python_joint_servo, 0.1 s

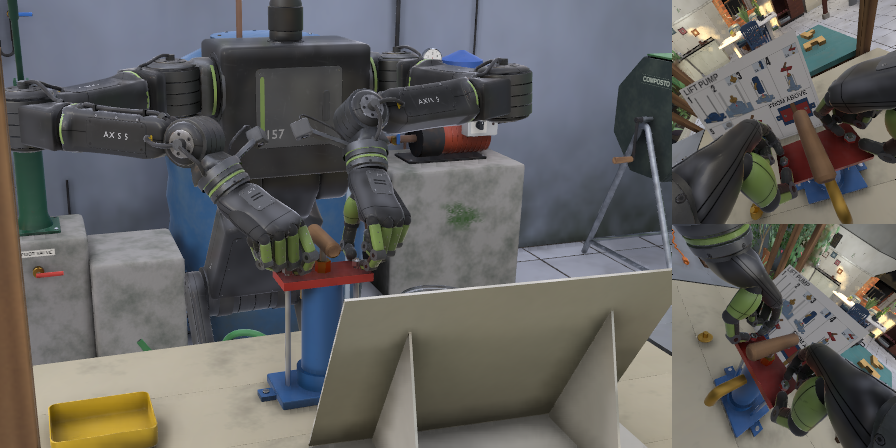R joints 90 56 -91 104 84 -45 21, 530 -167 179, 1 19 -98, 85 52 11, 10, tips 17 29 106, 18 62 107, 7 45 63, -10 43 56, -22 42 51. L joints 94 12 -93 91 59 -76 94, 533 -66 182, -2 -20 -98, -100 -9 4, 11, tips 18 -29 107, 18 -65 108, 7 -44 70, -10 -41 62, -21 -39 56. Torso joints 405. Base. Camera 1591 -519 612, -89 35 -30, 36 93 1
right.servo_j([1.565, 0.984, -1.580, 1.818, 1.459, -0.792, 0.375])
right.gripper.move(0.010)
right.move_thumb(0.017, 0.029, 0.106)
right.move_index(0.018, 0.062, 0.107)
right.move_middle(0.007, 0.045, 0.063)
right.move_ring(-0.010, 0.043, 0.056)
right.move_little(-0.022, 0.042, 0.051)
left.servo_j([1.642, 0.205, -1.622, 1.593, 1.028, -1.326, 1.636])
left.gripper.move(0.011)
left.move_thumb(0.018, -0.029, 0.107)
left.move_index(0.018, -0.065, 0.108)
left.move_middle(0.007, -0.044, 0.070)
left.move_ring(-0.010, -0.041, 0.062)
left.move_little(-0.021, -0.039, 0.056)
torso.move(0.405)
base.move(0.000, 0.000, 0.000)

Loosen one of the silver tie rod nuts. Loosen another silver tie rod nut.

right.servo_j([1.539, 0.956, -1.532, 1.901, 1.173, -0.959, 0.884])
right.move_index(0.017, 0.062, 0.107)
right.move_little(-0.021, 0.042, 0.051)
left.servo_j([1.616, 0.308, -1.620, 1.638, 1.043, -1.066, 1.277])
left.move_thumb(0.017, -0.029, 0.107)
left.move_index(0.017, -0.065, 0.108)
left.move_middle(0.007, -0.044, 0.074)
left.move_ring(-0.010, -0.040, 0.064)
left.move_little(-0.021, -0.040, 0.058)
torso.move(0.406)
